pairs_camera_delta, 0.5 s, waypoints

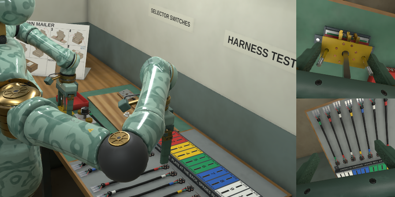R 12 131 997, -6 91 42, -48 -39 78, 110. L -344 41 1533, -15 92 36, -53 -38 76, 93. Base. Camera 764, 6 -91 -41

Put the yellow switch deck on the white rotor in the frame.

R: position x=+0 y=+0 z=+0 | L: position x=+0 y=+0 z=-1 rotation rx=+0.0 ry=-0.1 rz=-0.1 grip=+11 | base forward=+0 left=+0 turn_left=+0.0
